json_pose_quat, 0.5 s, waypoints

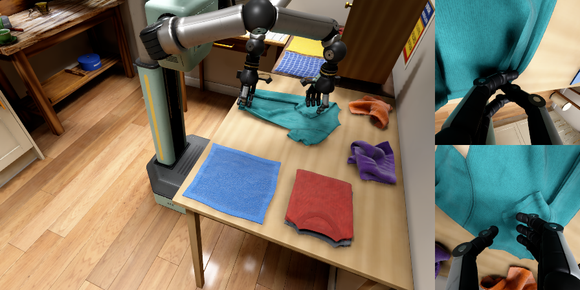R 644 -19 862, -1 0 -100, -54 84 1, 31, tips 0 -25 145, 23 24 147, 0 24 147, -23 23 146. L 352 -73 831, -1 -35 -94, 8 -94 34, 0, tips 0 -4 140, 23 9 141, 0 -13 150, -23 8 141. Base. Camera 614 -1000 1508, -27 66 -70, 92 39 1
{"right": {"position": [0.644, -0.019, 0.862], "rotation": [0.004, 0.284, -0.959, -0.002], "gripper": 0.031, "thumb": [0.000, -0.025, 0.145], "index": [0.023, 0.024, 0.147], "middle": [0.000, 0.024, 0.147], "ring": [-0.023, 0.023, 0.146]}, "left": {"position": [0.352, -0.073, 0.831], "rotation": [0.176, 0.984, 0.040, -0.011], "gripper": 0.000, "thumb": [0.000, -0.004, 0.140], "index": [0.023, 0.009, 0.141], "middle": [0.000, -0.013, 0.150], "ring": [-0.023, 0.008, 0.141]}, "base": [0.000, 0.000, 0.000]}

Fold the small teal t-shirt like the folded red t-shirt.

{"right": {"position": [0.643, -0.048, 0.872], "rotation": [0.005, 0.459, -0.888, -0.002], "gripper": 0.032, "thumb": [0.000, -0.026, 0.145], "ring": [-0.023, 0.024, 0.147]}, "left": {"thumb": [0.000, -0.015, 0.133], "index": [0.023, 0.008, 0.141], "middle": [0.000, 0.009, 0.140]}}
